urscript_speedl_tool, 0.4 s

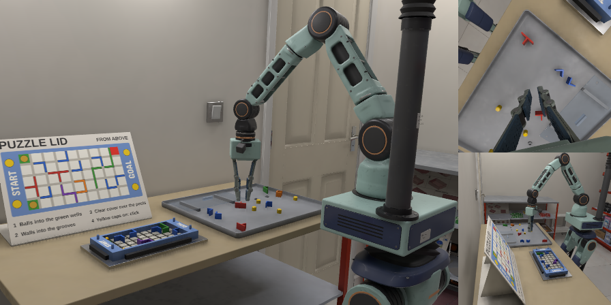R 58 378 1400, 0 100 0, -100 0 -7, 18. Base. Camera 459, 1 17 99, 100 -3 0

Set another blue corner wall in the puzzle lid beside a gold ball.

speedl(in_tool([-0.193, -0.176, 0.013, 0.01, 0.01, 0.58]), a=5)
rq_move(222)
set_base([0.000, 0.000, 0.000])
